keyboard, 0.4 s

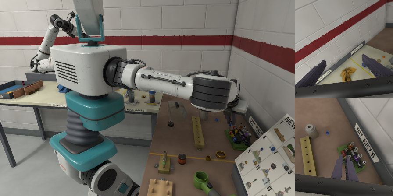R 399 450 770, 34 83 44, 79 0 -62, 10. L -406 97 1344, 47 45 76, 75 24 -61, 128. Base. Camera 564, -1 38 92, 100 2 0

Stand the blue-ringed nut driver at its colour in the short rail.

R> d29 f16 s24 x10
